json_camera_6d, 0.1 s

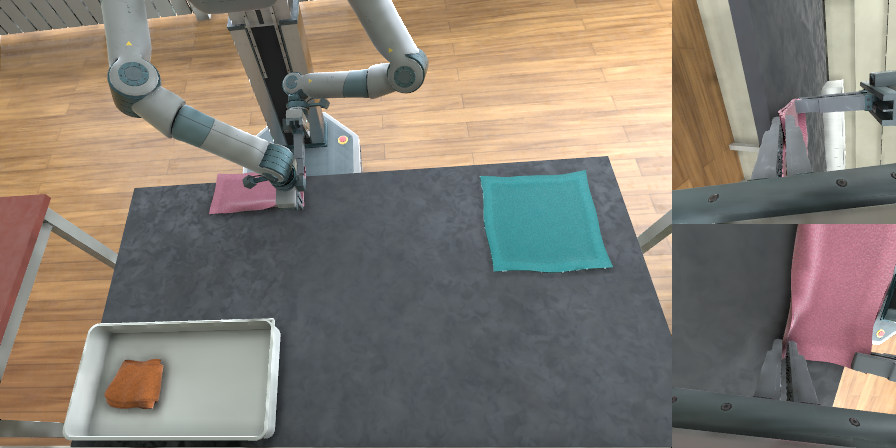R -107 -56 1215, 12 32 94, -2 -95 33, 5. L -106 -157 1261, 4 99 -10, -11 -9 -99, 5. Base. Camera 1056, -12 -45 -89
{"right": {"position": [-0.107, -0.056, 1.215], "rotation": [-0.993, 0.056, 0.104, -0.019, -0.945, 0.325], "gripper": 0.005}, "left": {"position": [-0.106, -0.157, 1.261], "rotation": [0.993, -0.055, -0.104, -0.109, -0.094, -0.990], "gripper": 0.005}, "base": [0.000, 0.000, 0.000]}

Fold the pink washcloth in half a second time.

{"right": {"position": [-0.107, -0.055, 1.216], "rotation": [-0.993, 0.056, 0.104, -0.019, -0.946, 0.324], "gripper": 0.002}, "left": {"position": [-0.106, -0.157, 1.261], "rotation": [0.993, -0.055, -0.103, -0.108, -0.096, -0.990], "gripper": 0.004}, "base": [0.000, 0.000, 0.000]}
